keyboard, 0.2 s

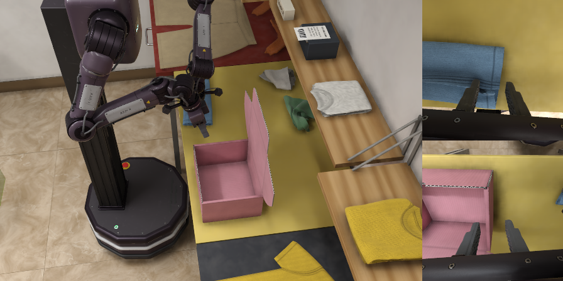R -35 1216 1122, 31 95 -4, -22 11 97, 40. L -66 1358 1322, 0 100 10, 2 10 -100, 42. Base. Camera 1397, -1 75 66, 100 1 0

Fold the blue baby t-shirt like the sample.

L> f13 s1
